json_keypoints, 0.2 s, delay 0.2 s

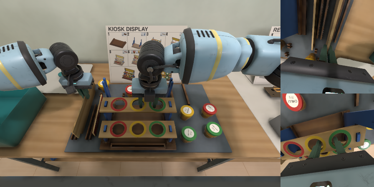R 449 -29 127, 0 0 -100, -1 -100 0, 42. L 526 249 84, 0 0 -100, -1 100 0, 5. Base. Head 0 50. Camera 176 0 520, 64 0 -77, 0 -100 0
{"right": {"points": [449.3, -29.3, 246.7, 449.7, 1.7, 126.8, 449.1, -59.9, 126.6]}, "left": {"points": [526.0, 249.5, 204.0, 526.1, 261.7, 83.9, 526.3, 236.6, 84.0]}, "base": [0.0, 0.0, 0.000], "head": [0.000, 0.873]}

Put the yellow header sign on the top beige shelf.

{"right": {"points": [448.5, -50.0, 297.5, 449.6, -2.9, 177.6, 450.3, -96.5, 177.4]}, "left": {"points": [525.7, 248.6, 263.3, 524.1, 258.1, 143.2, 528.2, 238.1, 143.3]}, "head": [0.001, 0.873]}
